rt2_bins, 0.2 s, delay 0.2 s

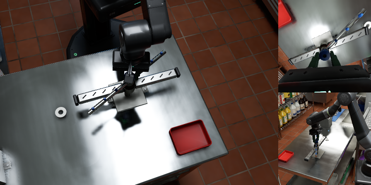R 532 -207 151, 0 0 -100, -52 -85 0, 36. Camera 894 -469 985, -32 28 -90, 52 85 8

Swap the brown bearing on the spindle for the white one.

0 128 129 128 128 128 128 127
